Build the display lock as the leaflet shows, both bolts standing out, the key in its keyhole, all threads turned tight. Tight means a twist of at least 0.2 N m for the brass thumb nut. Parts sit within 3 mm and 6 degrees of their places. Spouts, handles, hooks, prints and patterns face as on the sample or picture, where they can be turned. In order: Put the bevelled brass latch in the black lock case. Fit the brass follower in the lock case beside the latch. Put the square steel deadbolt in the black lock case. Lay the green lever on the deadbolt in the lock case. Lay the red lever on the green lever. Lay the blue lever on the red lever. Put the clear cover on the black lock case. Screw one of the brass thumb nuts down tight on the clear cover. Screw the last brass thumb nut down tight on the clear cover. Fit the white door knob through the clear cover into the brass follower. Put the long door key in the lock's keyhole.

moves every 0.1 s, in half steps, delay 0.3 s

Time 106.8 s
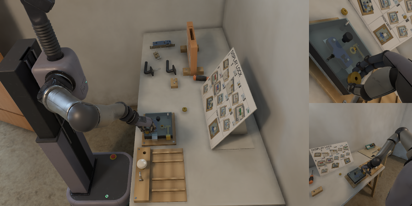C544 R471726436499600501600501492017t512524604i521554605m505553605r492534550e437634380

R500500502498648500500
R500500502498648500500
R500500502498648500500
R500500502500648500500t505521492i498491497r500501500
R500500502500648500500
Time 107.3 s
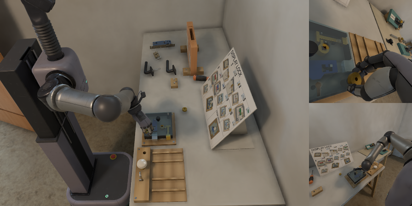C544 R471726436500600500548500412018t511524604i521554605m505554605r492536547e450642394

R500500502500650500500e510522517
R500500502500650500500
R500498502500650500500
R500498500500648500500
R500498500500648500500
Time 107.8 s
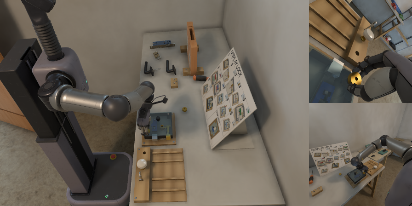C544 R471726436500600500452500412017t512524604i521554605m505554605r492537547e454648399

R500498500500648500500
R500498500500648500500
R500498500500648500500
R500498500502648500500t505520493
R500498500502648500500e425510410
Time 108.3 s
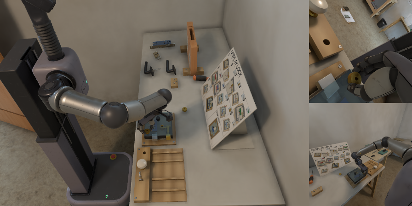C544 R471726436500600500400500494017t512524604i521554605m505554605r492537547e450651391

R498498500500648500500
R498498500500648500500
R498498500500650500500
R498500500500650498500
R498498500500642498500
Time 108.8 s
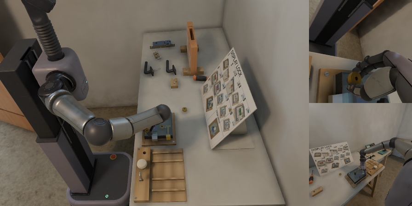C544 R471726436500600499441500581017t513524604i521555605m505554605r492537547e436653375

R498498501502604499500
Ri497488496m500490496
hold
R499498504500506498500
hold
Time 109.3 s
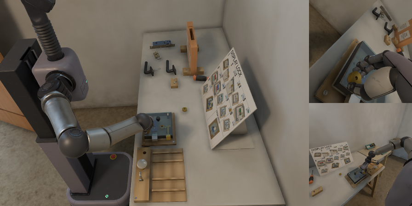C544 R471726435499600500521500598017t514525604i521555605m505555605r492537547e422649366

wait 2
Rt501510497i499494498m500495498
R497498503500498500500t500501500i500499500m500500501
Rt500499500i500502500m500502500
R498498501500496500500t500498500i500503500m500503500
R498500501500494500500t500497500i500504500m500504500
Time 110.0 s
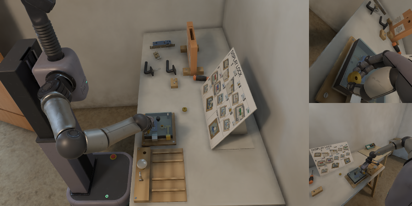C544 R471726436500600500523500597019t514524604i520556605m505554605r492537547e422649365

R500498502500490500500t500496500i500504500m500505500r500499502
R500500502500476500500t500496500r500499504
R500500502500458500500r500499504
R500500502498424500500t499499500r500499504
R501498502500394500500r500499504
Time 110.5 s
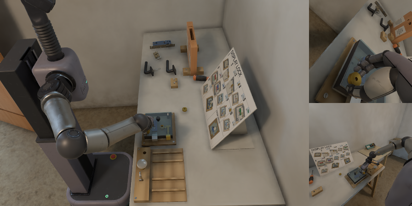C544 R471726436500600500519500598028t513520604i520561605m505560606r492536548e423650366

R501498502500370500500r500499504
R501498504502358500500
R499498504502354500500
R497498503502354500500
R497498503500354500500
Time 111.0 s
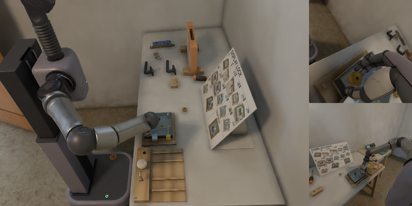C544 R471727435500600499461501592031t513518604i520561605m505561606r492534555e434652373

R498498501500354500500
R500498502500354500500
R500498502500356500500
R500498502498356500500
R498498501498354500500
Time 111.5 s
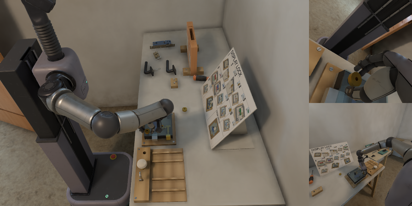C544 R471727436500600500401500517031t513518604i520561605m505562606r492534555e449651389

R500496502498354500500e517480539
R498498501498354500500
R500498502500356500500
R500498502500356500500
R500498502500356500500
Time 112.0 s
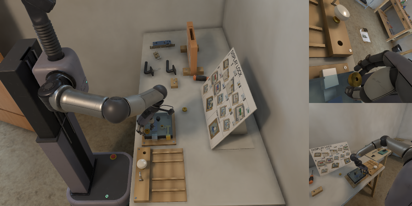C544 R471727436500600500432500427031t513518604i520561605m505562606r492534555e454647399

R498498501498354500500
R498498501498354500500
R497498503498354500500e468462453
R497498503500356500500
R499498504500356500500
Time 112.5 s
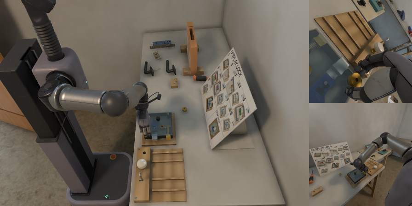C544 R471727435500600500524500403031t513518604i520561605m505562606r492534555e452640398

R500498502500354500500
R500498502498354500500
R497498503498354500500
R495498503500362498500
R495498503500398498500e446478460
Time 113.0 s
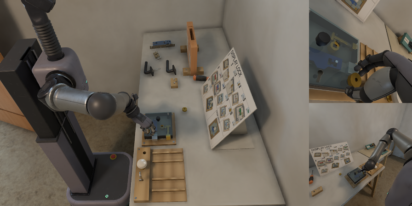C544 R471727436500600501594501467031t513518604i520561605m505562606r492534555e441632385

R498498501500440498500
hold
Rt500504500i500496500m500495500
R500498502i500495500m500494500
Rt500504500i500495500m500494500
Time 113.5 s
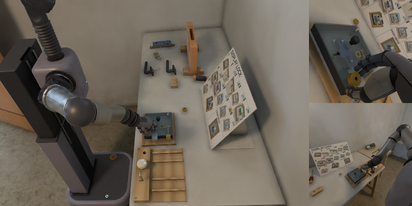C544 R471726436501600500592499538031t513518604i520561605m505562606r492534556e432628378

Rt500504500i500495500m500494500
Ri500495500
Ri499498500m500498499
Rt501510497i499495498m500495497r500500498
Rt502518494i498491497m500491496
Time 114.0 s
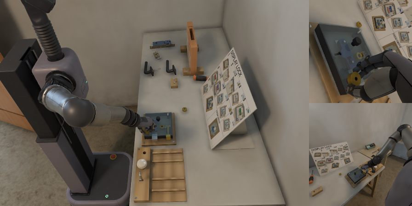C544 R471726436501600500592499540020t513522605i521555606m505554606r492534555e432628378

R500500502500502502500t502520493i498490497m500490496r500500497
R500500502500516500500t502520493i498489497m499489496
R500500502500538500500r500500498
R500500502500574500500r500500498
R500500502500608500500r500500498e556532539
R500500502500632500500
R500500502500642500500m500491496r500500498
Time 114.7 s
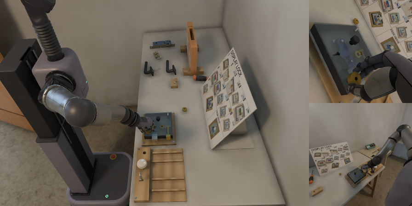C544 R471726436500600500597500524017t512524604i519554605m504552605r492534551e433629379

R500500502498644500500
R500500502498646500500
R500500502498646500500t503521493r500501498e552548564
R500500502500648500500
R500500502500648502500
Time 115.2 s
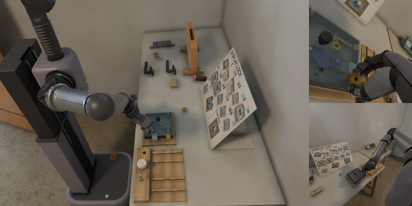C544 R471727436500600500577500437017t512523604i519554605m504552605r492534549e447636392

R500500502500648502500
R500500502500648502500
R500500502500648500500
R500500502500648500500
R500498502500646500500e493538478
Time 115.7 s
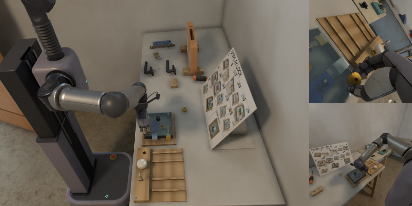C544 R471727436500600500488500401017t511523604i519554605m504552605r492535547e453645400

R500500502500646500500
R500500502500646500500
R500500502500648500500
R501498502500648500500
R502498500500648500500
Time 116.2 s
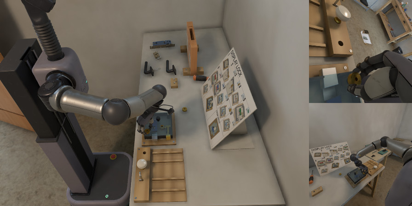C544 R471727436500600500410500456017t511523604i519554605m504552605r492535547e452651395

R500498500500646500500
R500500500500646502500
R500498500500646502500
R500498500500648500500
R500498500500648500500e406496423
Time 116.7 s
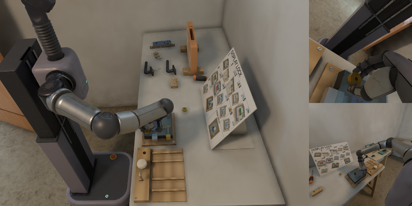C544 R471727436500600500415500552017t511524604i519554605m504553605r492535547e443653381

R500500500500648498500t505520493i499489496r500501499
R500500500500640498500
R500498502502602499500
hold
hold
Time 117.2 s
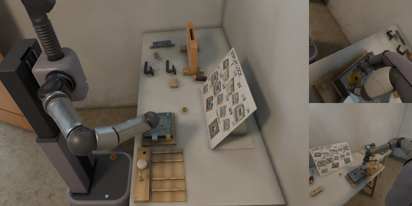C544 R471727436500600499498501600017t512525604i520555605m504553605r492536547e426651367

hold
hold
hold
Rt502510497i499494498m500495498
Rt500501500i500500501m500499500
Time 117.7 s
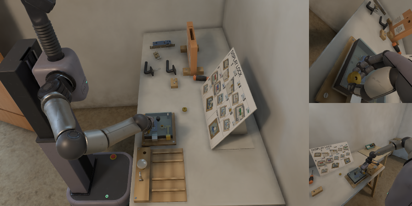C544 R471727436500600500523500597018t512524604i520555605m504553605r492536546e422650365

R498498501500498500500t500499500i500502500m500502500
R498498501500496500500t500498500i500503500m500503500
R498500501500494500500t500497500i500504500m500504500
R500500502500490500500t500495500i500505500m500506500r500499502
R500500502500476500500i500503500r500498505
R500498502498458500500m501503500r500498505
R500500502498424500500r500499505
R500498502498394500500i499500500r500500504
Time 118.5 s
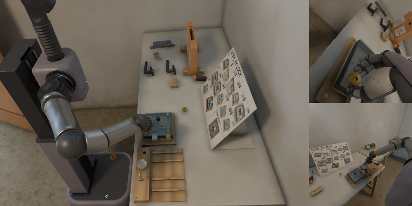C544 R471727436500600500519500598028t512519604i521561606m504559606r492535547e422650365

R499498504500370500500r500500503
R501498504502358500500r500500502
R501498504502354500500
R499498504502354500500
R497498503501354502500
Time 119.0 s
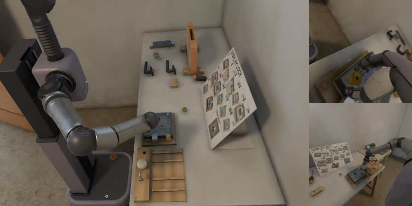C544 R471727435500600499461501592031t512517604i520561606m505561606r492534554e434652373

R497498503500354502500
R500498502500354500500
R500498502498354500500
R500496502500356500500
R498498501498356500500e525484549
